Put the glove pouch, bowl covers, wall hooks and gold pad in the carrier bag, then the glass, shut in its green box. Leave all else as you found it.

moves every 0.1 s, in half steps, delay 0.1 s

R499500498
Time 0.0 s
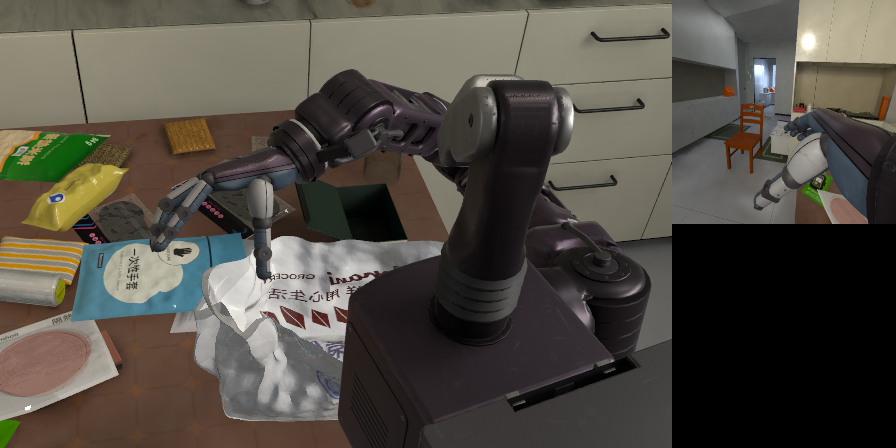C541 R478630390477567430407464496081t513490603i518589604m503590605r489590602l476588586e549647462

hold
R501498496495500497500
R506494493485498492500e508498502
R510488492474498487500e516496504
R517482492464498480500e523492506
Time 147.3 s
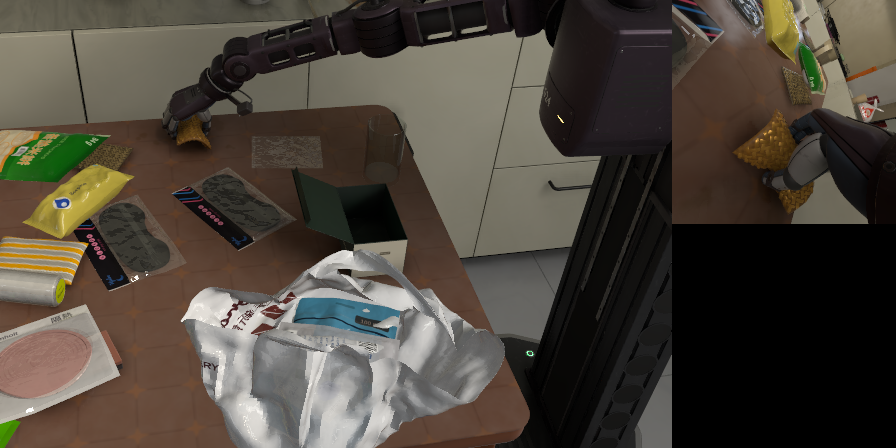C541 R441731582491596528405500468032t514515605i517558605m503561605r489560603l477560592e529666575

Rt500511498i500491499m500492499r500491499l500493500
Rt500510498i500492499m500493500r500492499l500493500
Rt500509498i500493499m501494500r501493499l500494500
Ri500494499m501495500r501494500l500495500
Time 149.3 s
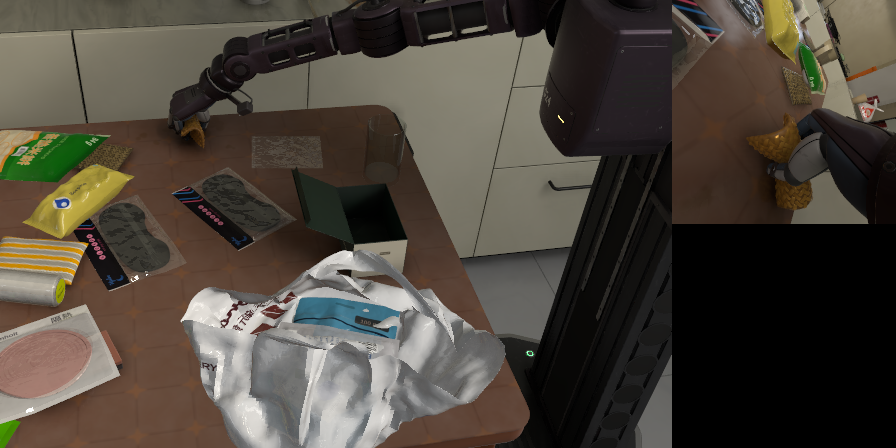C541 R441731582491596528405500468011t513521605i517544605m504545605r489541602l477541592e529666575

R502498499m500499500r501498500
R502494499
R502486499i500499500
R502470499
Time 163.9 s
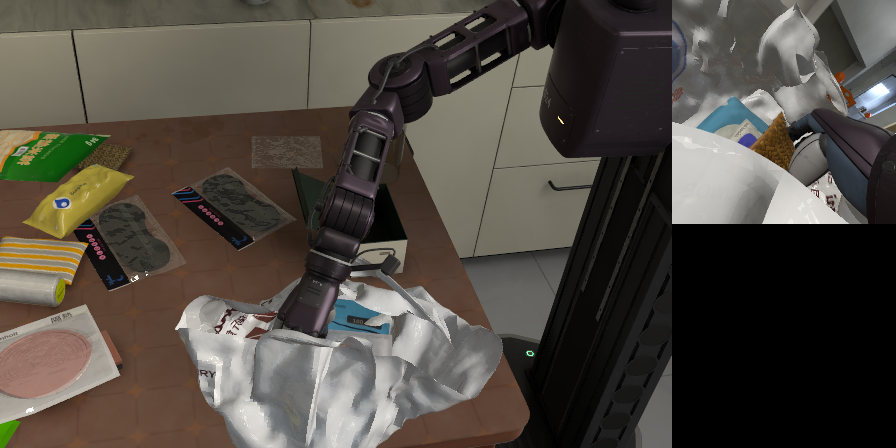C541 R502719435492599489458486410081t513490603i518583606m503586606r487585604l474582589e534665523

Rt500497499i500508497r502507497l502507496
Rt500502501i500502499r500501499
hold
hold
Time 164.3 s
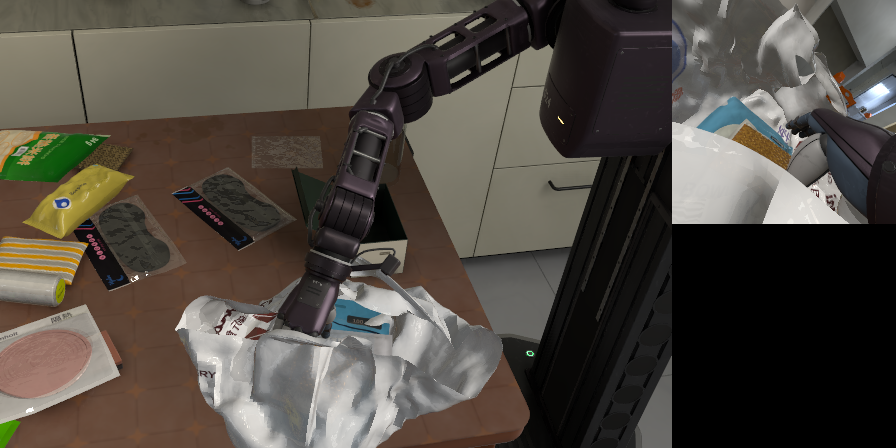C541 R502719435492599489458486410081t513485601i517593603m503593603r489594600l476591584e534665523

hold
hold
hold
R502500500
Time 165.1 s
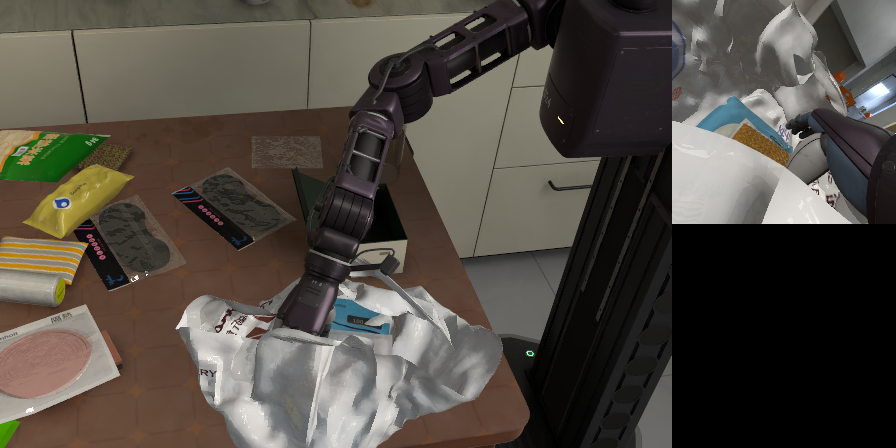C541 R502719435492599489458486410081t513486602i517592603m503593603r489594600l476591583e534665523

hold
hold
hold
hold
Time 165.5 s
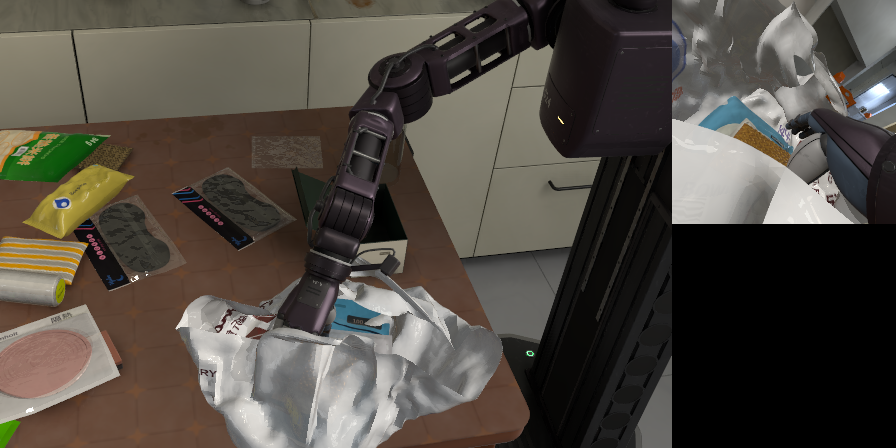C541 R502719435492599489458486410081t513486602i517592603m503593603r489594600l476591583e534665524

hold
hold
hold
R502490500
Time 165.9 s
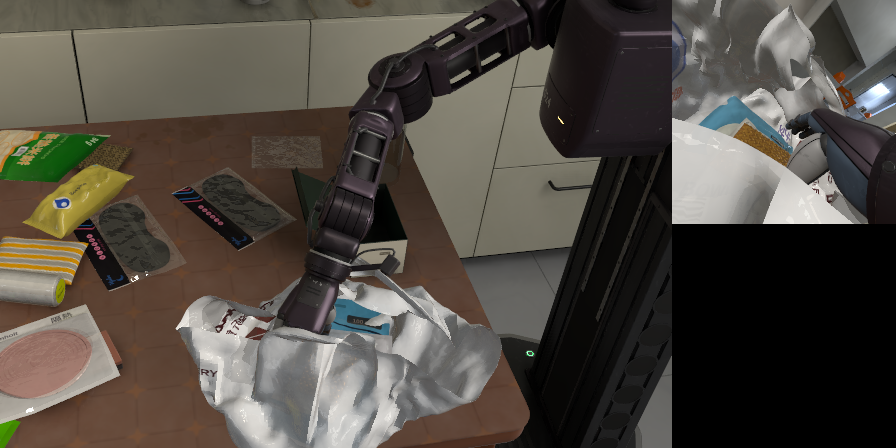C541 R502719435492599489458486410081t513486602i517592603m503593603r489594600l476591583e534665524

R502480500
R500462500
R500448500
R502430500e483458510
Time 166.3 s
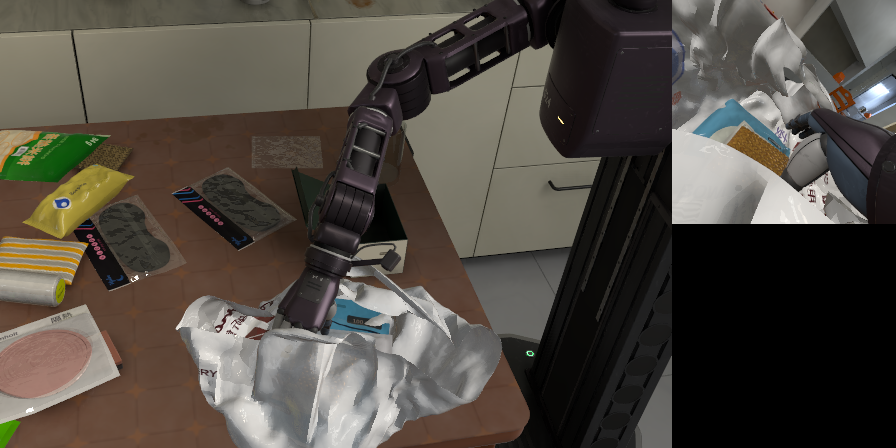C541 R502715435492599489458486410081t513486602i517592603m503593603r489594600l476591583e532662525

R501420502e481450510
R503410505
R501404511
R504398524498504501500
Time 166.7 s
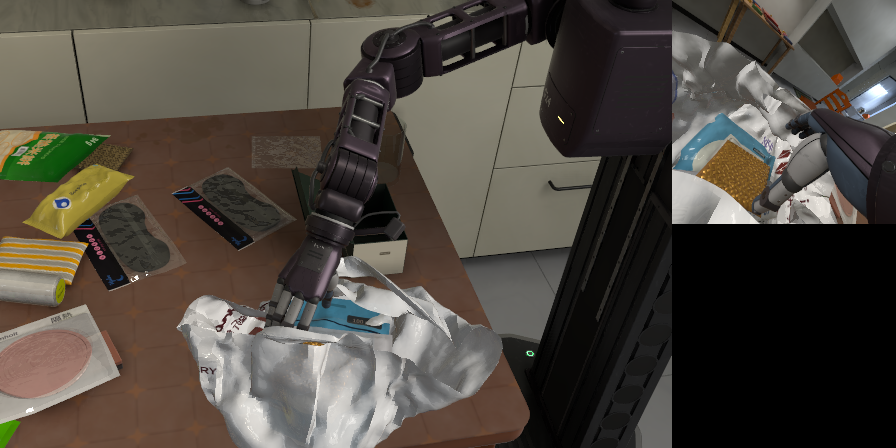C541 R502699436492599489458486410081t513486602i517592603m503593603r489594600l476591583e529652528

R507398539495510503500
R511410563490522506500
R514426582486530507500e475466591
R518442591483536508500
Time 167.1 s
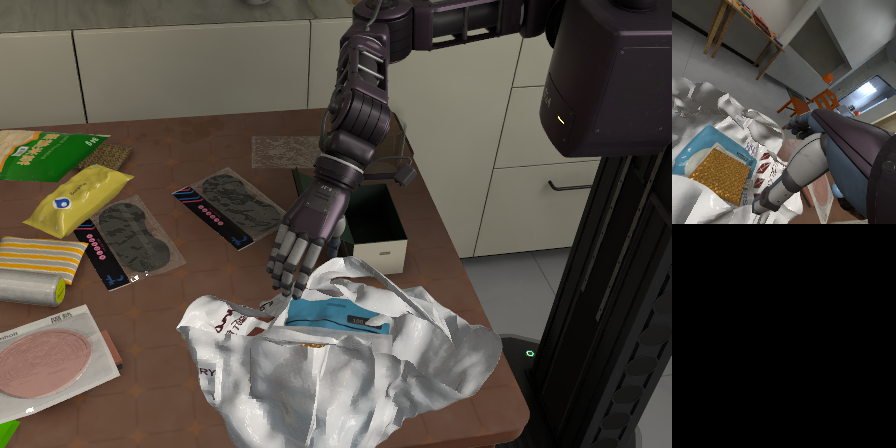C541 R503680445488598485450481415081t513486602i517592603m503593603r489594600l476591583e524644541

R519456589484536506500
R516470568486530505500
R511484544491520504500
R507494520
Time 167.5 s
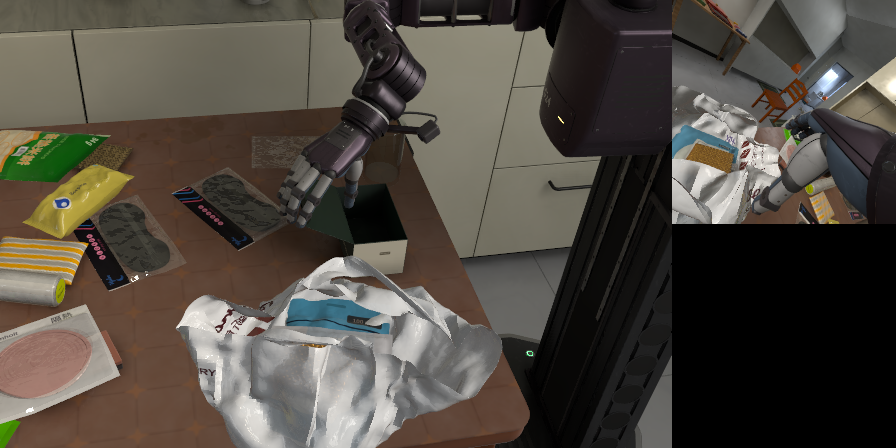C541 R506672460479595478435470431081t513486602i517592603m503593603r489594600l476591583e522643554

hold
hold
hold
hold
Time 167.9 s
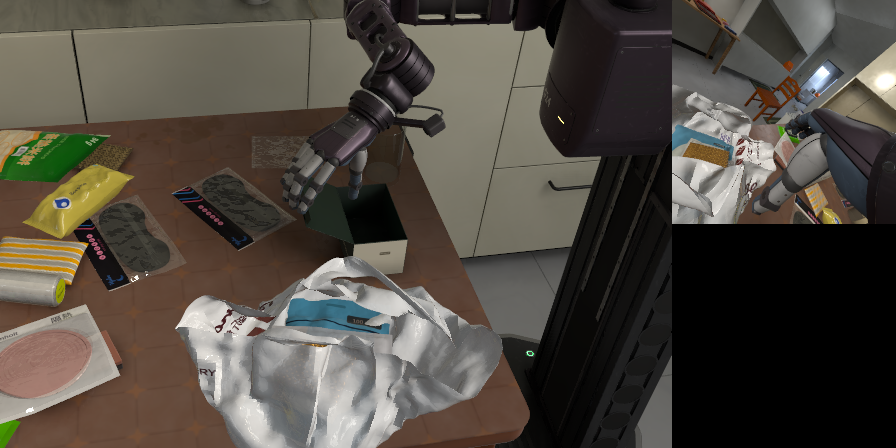C541 R506671462478595478433469433081t513486602i517592603m503593603r489594600l476591583e522644555

hold
hold
hold
hold
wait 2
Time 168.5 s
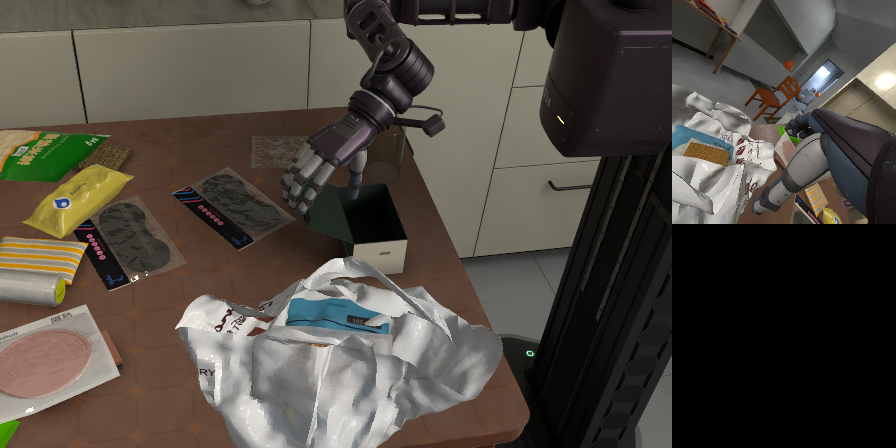C541 R506671462478595478433469433081t513486602i517592603m503593603r489594600l476591583e522644555

hold
B498504497
B494514492
B489526487
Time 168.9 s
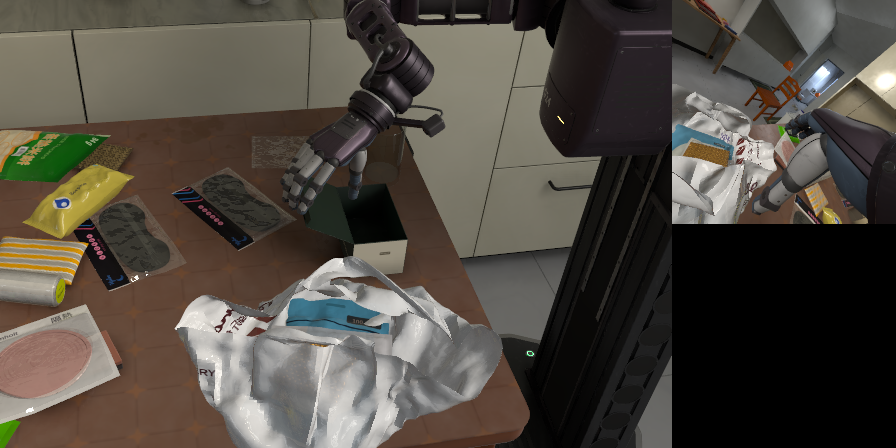C541 R506671462478595478433469433081t513486602i517592603m503593603r489594600l476591583e524644553

B484537482
B481546477
B478553473
B476558470
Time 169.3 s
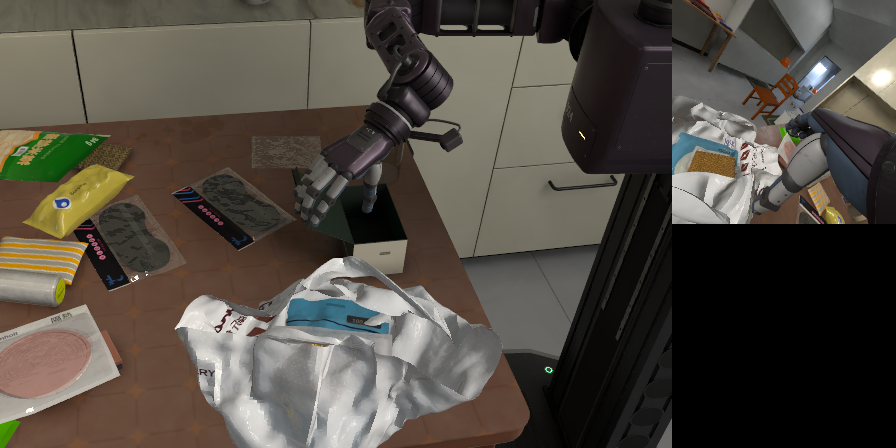C541 R512671452477595479429469437081t513486602i517592603m503593603r489594600l476591583e536643542

B475561469
B476560469
B476559470
R500500500 B478554473
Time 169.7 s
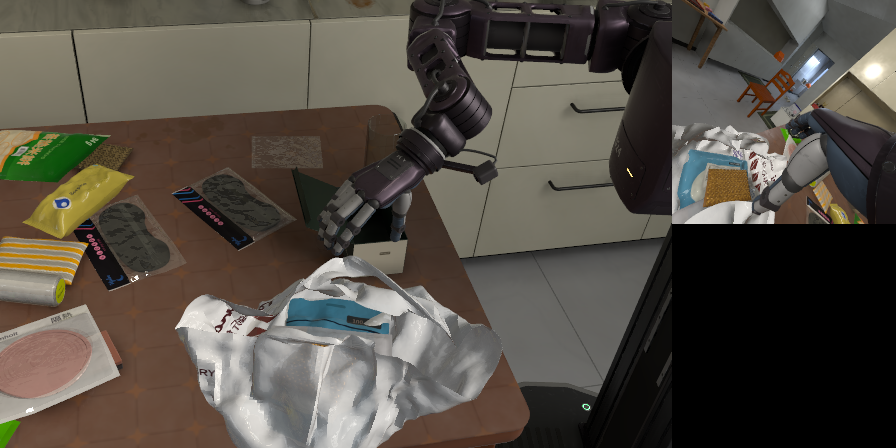C541 R520671439475595482423469444081t513486602i517592603m503593603r489594600l476591583e552644526

B481546477
B485537481
B489526486
B494515492
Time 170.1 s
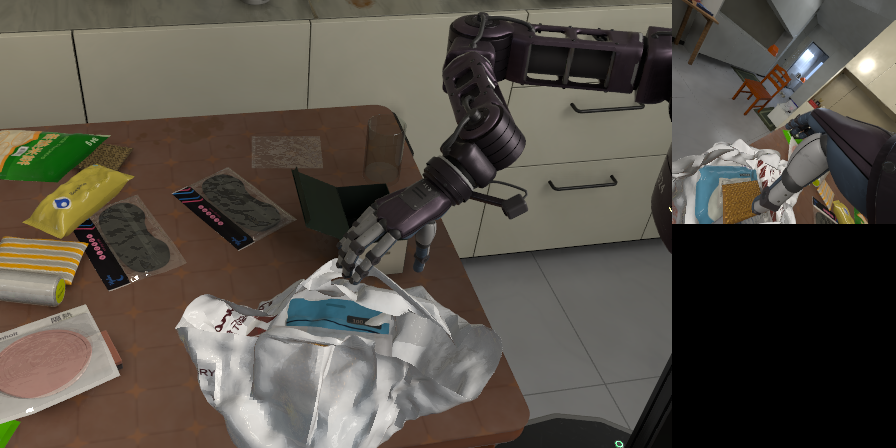C541 R525671427474595484420469449081t513486602i517592603m503593603r489594600l476591583e561644515

hold
hold
hold
hold
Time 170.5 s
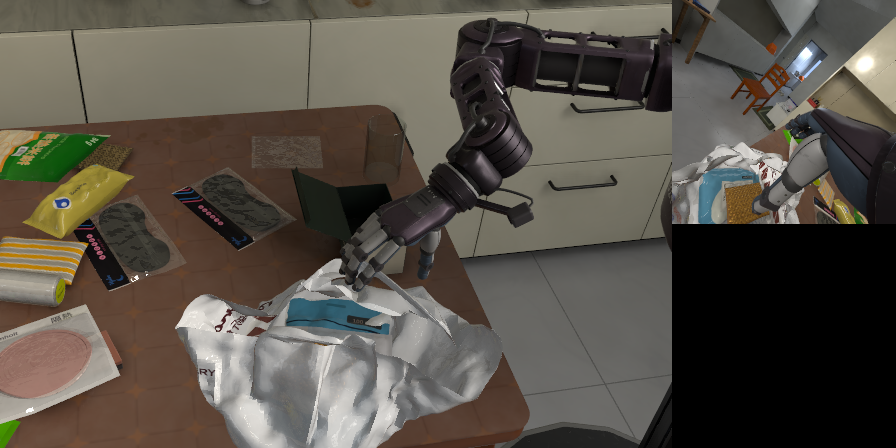C541 R525671427474595483419469450081t513486602i517592603m503593603r489594600l476591583e562644514

hold
hold
hold
hold
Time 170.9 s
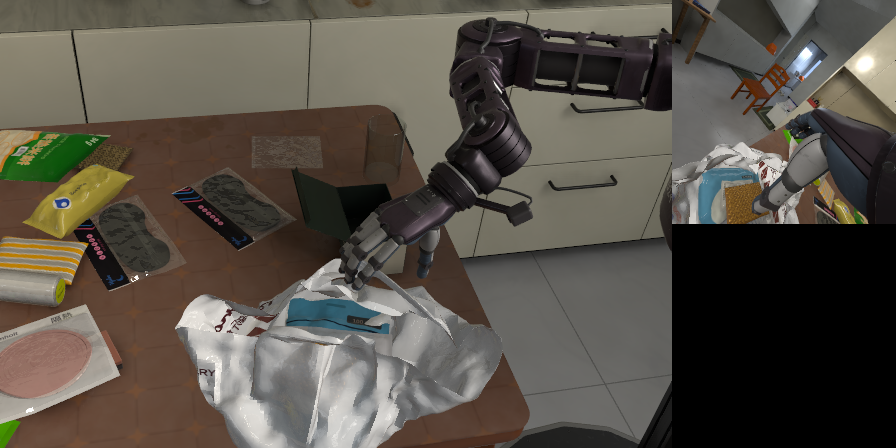C541 R525671427474595483420469449081t513486602i517592603m503593603r489594600l476591583e562644514

hold
hold
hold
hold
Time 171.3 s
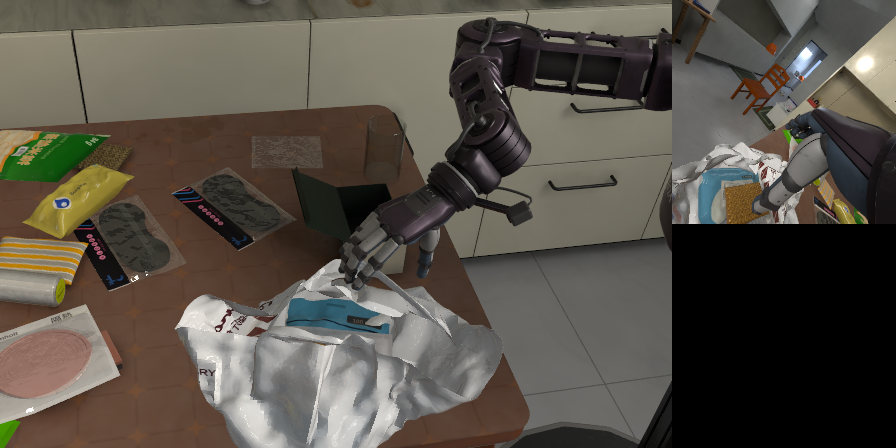C541 R525671427474595483420469449081t513486602i517592603m503593603r489594600l476591583e562644514

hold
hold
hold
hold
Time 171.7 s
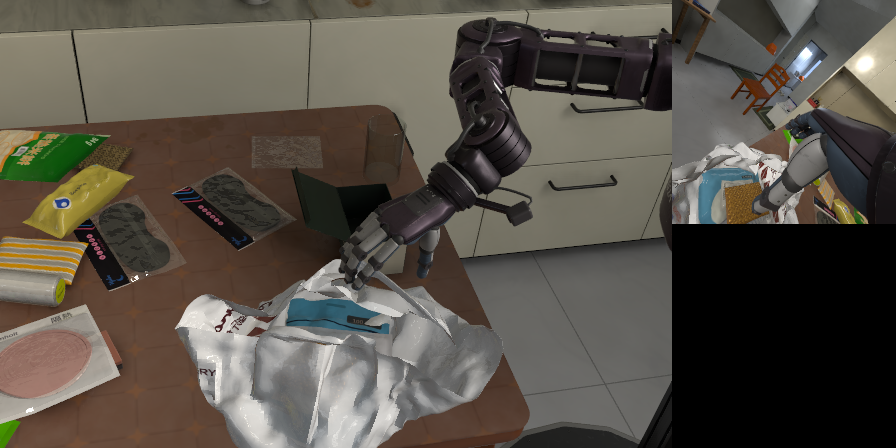C541 R525671427474595483420469449081t513486602i517592603m503593603r489594600l476591583e562644514

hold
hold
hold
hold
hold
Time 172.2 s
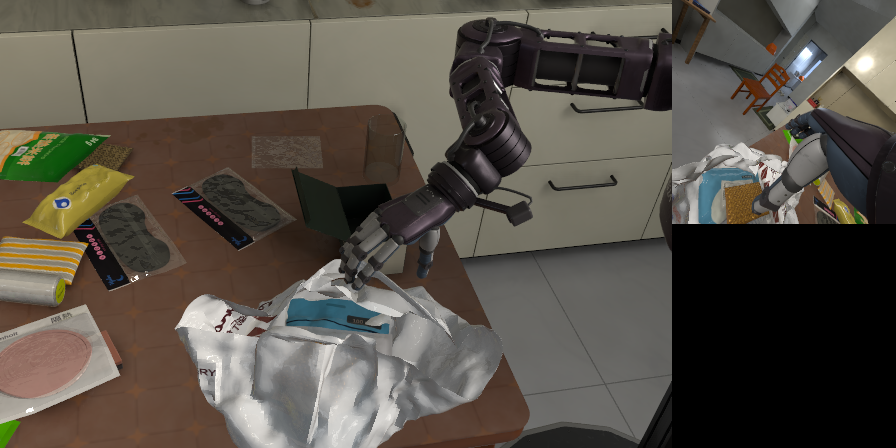C541 R525671427474595483420469449081t513486602i517592603m503593603r489594600l476591583e562644514

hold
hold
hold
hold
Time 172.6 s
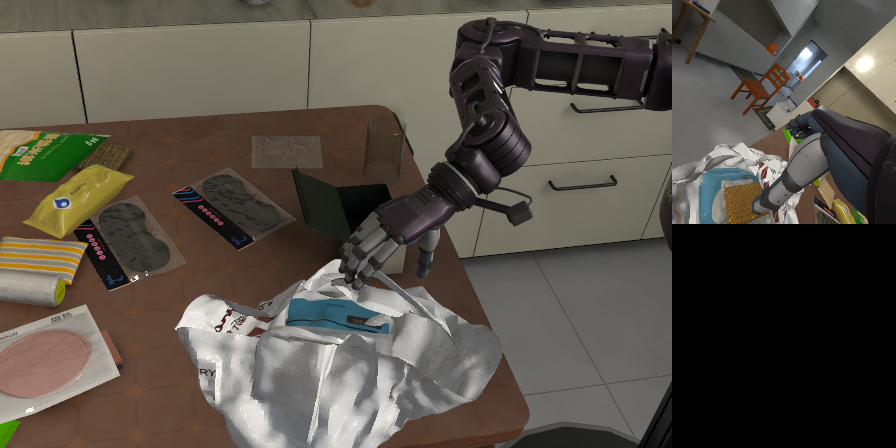C541 R525671427474595483420469449081t513486602i517592603m503593603r489594600l476591583e562644514

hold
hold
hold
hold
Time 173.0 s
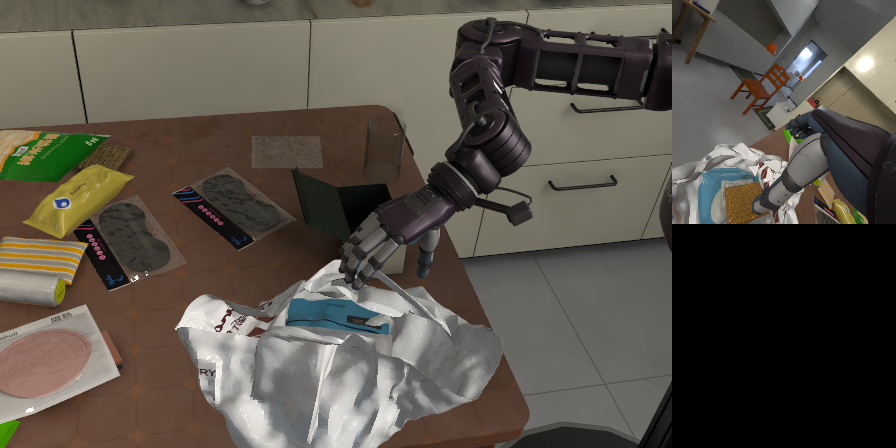C541 R525671427474595483420469449081t513486602i517592603m503593603r489594600l476591583e562644514

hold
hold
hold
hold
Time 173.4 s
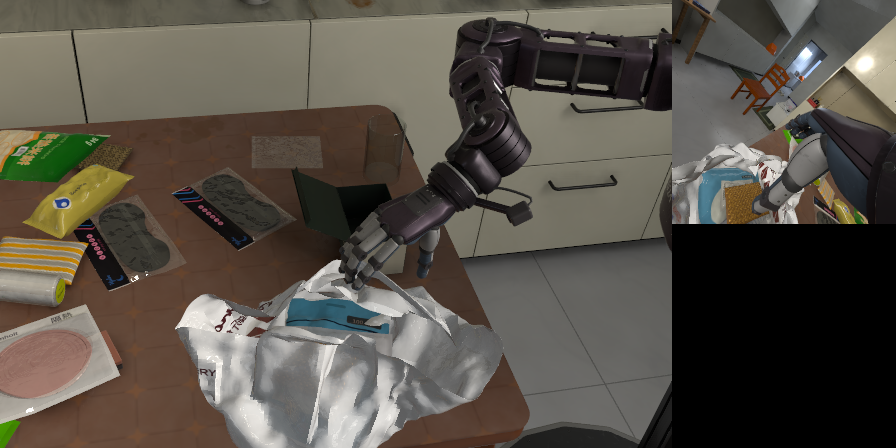C541 R525671427474595483420469449081t513486602i517592603m503593603r489594600l476591583e562644514

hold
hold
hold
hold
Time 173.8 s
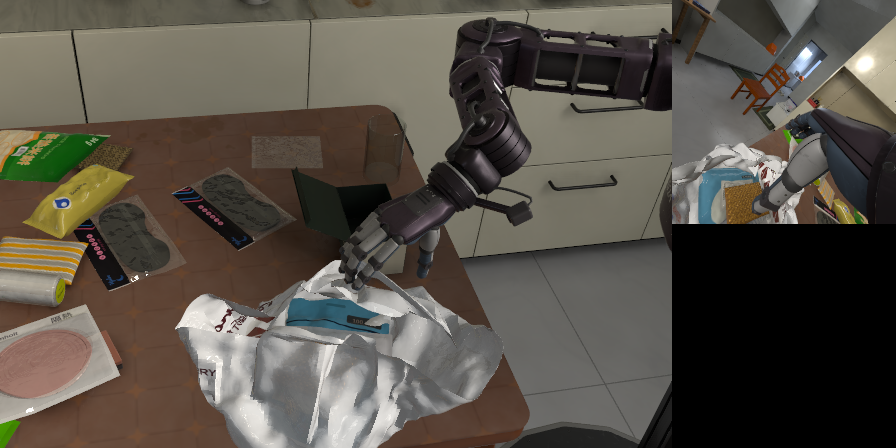C541 R525671427474595483420469449081t513486602i517592603m503593603r489594600l476591583e562644514

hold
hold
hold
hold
